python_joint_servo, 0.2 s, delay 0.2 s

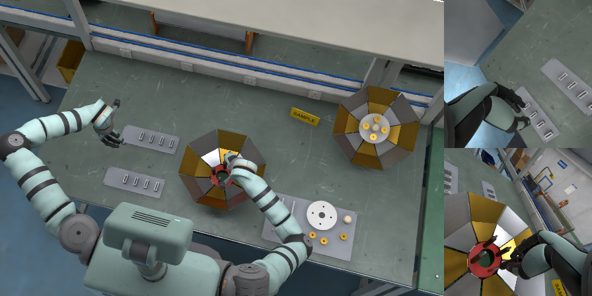R joints 37 31 -39 107 60 -89 46, 469 -75 146, 0 -3 -100, 81 58 -1, 7, tips 13 29 104, 18 48 105, 3 48 105. L joints 96 80 -111 104 -97 78 -70, 429 321 217, -1 -60 -80, 15 -80 59, 16, tips 13 -25 105, 20 -54 105, 6 -54 106. Torso joints 337. Base. Camera -142 -235 1718, 39 12 -91, 27 -96 -1
right.servo_j([0.644, 0.542, -0.685, 1.865, 1.054, -1.547, 0.807])
right.gripper.move(0.007)
right.move_thumb(0.013, 0.029, 0.104)
right.move_index(0.018, 0.048, 0.105)
right.move_middle(0.003, 0.048, 0.105)
left.servo_j([1.670, 1.390, -1.933, 1.817, -1.695, 1.362, -1.226])
left.gripper.move(0.016)
left.move_thumb(0.013, -0.025, 0.105)
left.move_index(0.020, -0.054, 0.105)
left.move_middle(0.006, -0.054, 0.106)
torso.move(0.337)
base.move(0.000, 0.000, 0.000)

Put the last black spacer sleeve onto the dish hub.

right.servo_j([0.639, 0.539, -0.689, 1.857, 1.043, -1.534, 0.799])
right.gripper.move(0.000)
right.move_thumb(0.013, 0.034, 0.102)
right.move_index(0.018, 0.045, 0.104)
right.move_middle(0.004, 0.046, 0.104)
left.gripper.move(0.017)
left.move_index(0.020, -0.053, 0.105)
